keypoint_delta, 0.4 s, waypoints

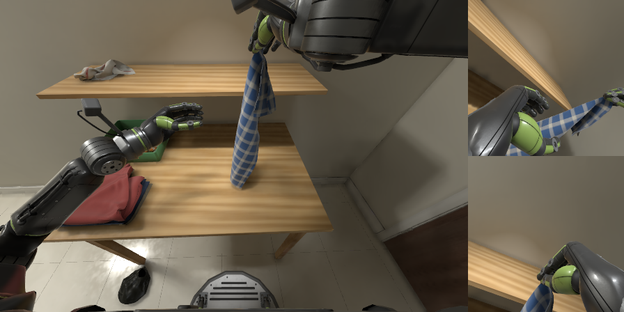R 46 81 416, -29 69 66, 6 -67 74, 0, tips 12 46 124, 21 47 125, 3 56 126, -12 47 122, -28 49 109. L -97 223 362, 99 -1 14, 14 -1 -99, 52, tips 15 -13 125, 21 -80 125, 4 -80 125, -13 -81 122, -27 -83 109. Base. Head 0 46. Camera 604, 0 72 70, 100 0 0

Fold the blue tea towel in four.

R500500500t507528486i497484493m501490495r500501500l500500500 L500500500501500495499500504t500500500i500500500m500499500r500500500l499500500 B500500500
